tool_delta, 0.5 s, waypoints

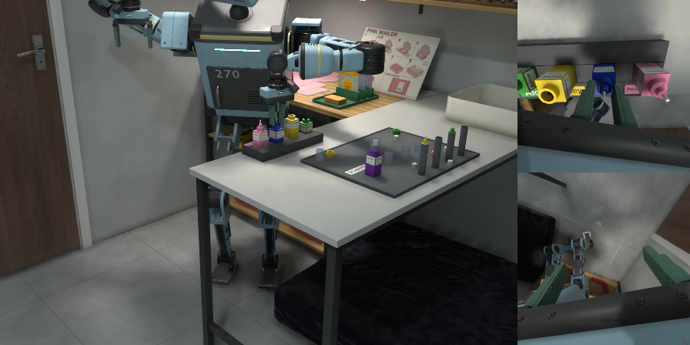R -449 398 2092, 0 100 0, -99 0 16, 110. L 63 626 1905, 0 100 0, -89 0 -45, 25. Base. Camera 736, 0 40 92, 100 0 0

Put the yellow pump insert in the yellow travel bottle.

R500500500 L558457450500500503503 B500500500
